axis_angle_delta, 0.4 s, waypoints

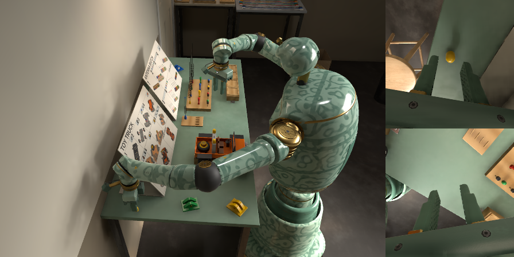R 471 -48 232, 0 0 -100, 96 -27 0, 31. L 532 563 46, -1 0 -100, 51 -86 0, 34. Base. Camera 19 1031 1017, 36 -66 -66, -88 -48 0

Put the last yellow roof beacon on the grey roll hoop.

right position: 0.0 0.0 0.0
left position: 0.1 -0.1 -3.2; rotation: 0.29 -0.43 -0.85 0.6
base: 0.0 0.0 0.0
